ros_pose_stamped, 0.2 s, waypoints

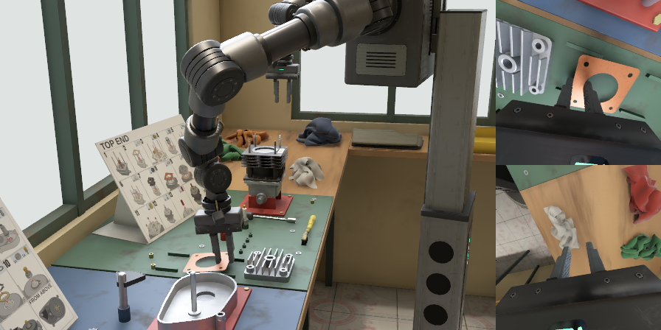R 489 -309 1090, 0 0 -100, 98 18 0, 30. L 346 414 827, -11 -2 -99, 95 30 -12, 21. Base. Camera -261 1545 1435, 41 -87 -28, -90 -43 -1
right_pose: {position: {x: 0.4894, y: -0.3094, z: 1.0898}, orientation: {x: 0.642, y: 0.767, z: 0.000, w: 0.002}}
right_gripper: {position: 0.0300}
left_pose: {position: {x: 0.3463, y: 0.4144, z: 0.8273}, orientation: {x: -0.589, y: -0.806, z: 0.043, w: 0.040}}
left_gripper: {position: 0.0212}
base: {forward: 0.0000, left: 0.0000, turn_left: 0.000}

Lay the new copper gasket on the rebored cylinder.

right_pose: {position: {x: 0.4890, y: -0.3096, z: 1.0900}, orientation: {x: 0.643, y: 0.766, z: 0.000, w: 0.001}}
left_pose: {position: {x: 0.3498, y: 0.4071, z: 0.8452}, orientation: {x: -0.593, y: -0.804, z: 0.041, w: 0.038}}
left_gripper: {position: 0.0185}
base: {forward: 0.0000, left: 0.0000, turn_left: 0.001}
